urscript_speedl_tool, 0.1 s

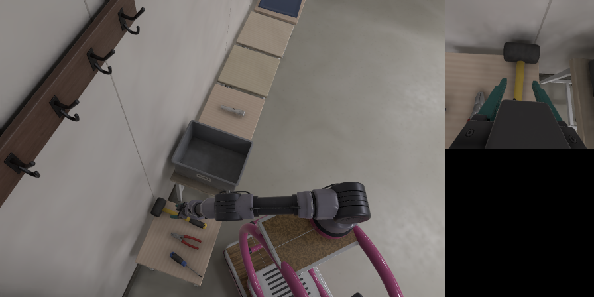R -129 1760 500, -51 84 19, 36 0 93, 56. Camera 2287, 7 89 45, 100 -8 0

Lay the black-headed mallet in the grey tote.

speedl(in_tool([0.014, -0.002, 0.070, 0.00, 0.00, 0.00]), a=5)
rq_move(76)
